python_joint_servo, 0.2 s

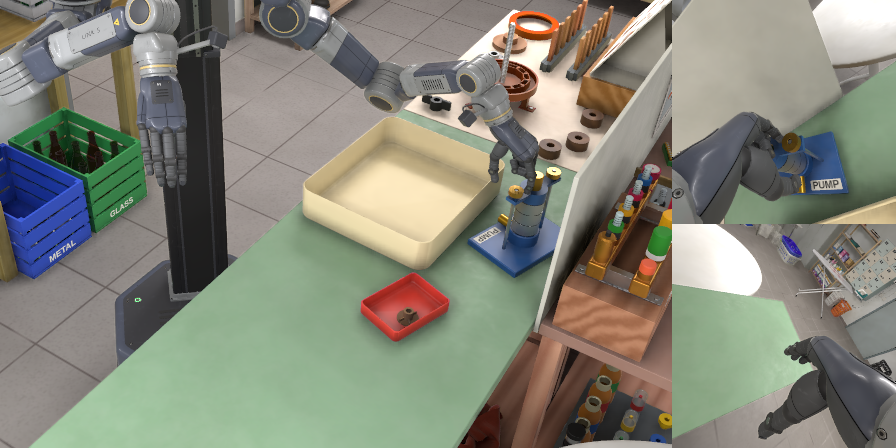R joints 17 99 -61 77 60 -100 52, 574 -55 394, 0 0 -100, 100 0 0, 96, tips 15 -12 123, 21 106 124, 4 106 125, -13 107 122, -28 104 102. L joints 75 55 -41 78 27 -83 17, 452 624 177, 0 -1 -100, -68 -73 1, 34, tips 16 -15 124, 14 -85 125, 7 -44 74, -10 -40 66, -22 -39 60. Torso joints 594. Base. Camera 1816 -83 1268, -75 19 -64, 21 98 5
right.servo_j([0.297, 1.735, -1.067, 1.350, 1.055, -1.741, 0.906])
right.gripper.move(0.096)
right.move_thumb(0.015, -0.012, 0.123)
right.move_index(0.021, 0.106, 0.124)
right.move_middle(0.004, 0.106, 0.125)
right.move_ring(-0.013, 0.107, 0.122)
right.move_little(-0.028, 0.104, 0.102)
left.servo_j([1.310, 0.956, -0.716, 1.356, 0.468, -1.454, 0.291])
left.gripper.move(0.034)
left.move_thumb(0.016, -0.015, 0.124)
left.move_index(0.014, -0.085, 0.125)
left.move_middle(0.007, -0.044, 0.074)
left.move_ring(-0.010, -0.040, 0.066)
left.move_little(-0.022, -0.039, 0.060)
torso.move(0.594)
base.move(0.000, 0.000, 0.000)

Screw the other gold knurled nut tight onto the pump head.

left.servo_j([1.289, 0.965, -0.715, 1.336, 0.461, -1.445, 0.302])
left.gripper.move(0.031)
left.move_index(0.014, -0.079, 0.125)
left.move_ring(-0.010, -0.040, 0.065)
left.move_little(-0.021, -0.039, 0.060)
